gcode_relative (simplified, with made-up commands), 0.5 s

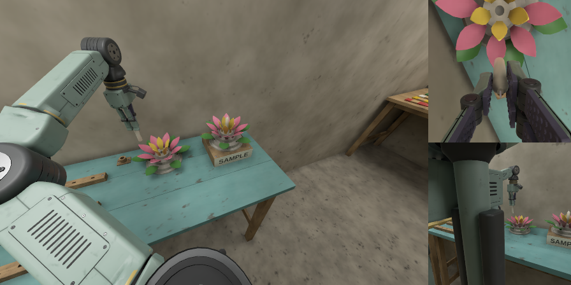R 774 174 1034, 0 1 -100, -97 23 0, 15. Base. Camera 238 -20 1349, 74 -18 -65, -24 -97 0

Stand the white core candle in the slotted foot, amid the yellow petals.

G91 G1 X-12.5 Y-61.3 Z-17.6 A0.0 B0.0 C0.0 S13.6
